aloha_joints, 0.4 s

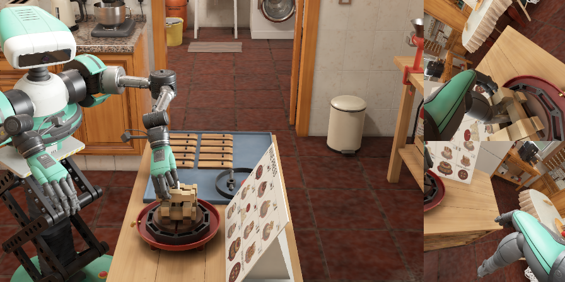R joints 69 66 -34 113 66 -91 35, 516 -303 269, 0 0 -100, 100 0 0, 96, tips 15 -12 123, 21 106 124, 4 106 125, -13 107 122, -28 104 102. L joints 101 25 -89 82 76 -56 2, 620 -10 179, 21 14 -97, -58 82 -1, 19, tips 15 -30 124, 24 -64 125, 6 -64 125, -10 -43 56, -22 -42 51. Torso joints 226. Base. Camera 1516 -970 1030, -53 71 -46, 80 60 0
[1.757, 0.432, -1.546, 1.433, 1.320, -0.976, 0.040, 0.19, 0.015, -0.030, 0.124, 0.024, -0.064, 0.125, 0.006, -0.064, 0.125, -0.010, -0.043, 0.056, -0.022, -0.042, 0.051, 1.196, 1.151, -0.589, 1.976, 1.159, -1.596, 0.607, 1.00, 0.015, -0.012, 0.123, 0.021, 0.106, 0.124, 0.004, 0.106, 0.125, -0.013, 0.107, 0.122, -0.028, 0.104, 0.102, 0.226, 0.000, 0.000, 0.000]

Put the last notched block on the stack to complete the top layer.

[1.754, 0.434, -1.549, 1.439, 1.312, -0.975, 0.044, 0.04, 0.017, -0.052, 0.117, 0.022, -0.053, 0.121, 0.005, -0.053, 0.121, -0.010, -0.043, 0.055, -0.021, -0.041, 0.052, 1.196, 1.151, -0.589, 1.977, 1.159, -1.596, 0.607, 1.00, 0.015, -0.012, 0.123, 0.021, 0.106, 0.124, 0.004, 0.106, 0.125, -0.013, 0.107, 0.122, -0.028, 0.104, 0.102, 0.226, 0.000, 0.000, 0.000]
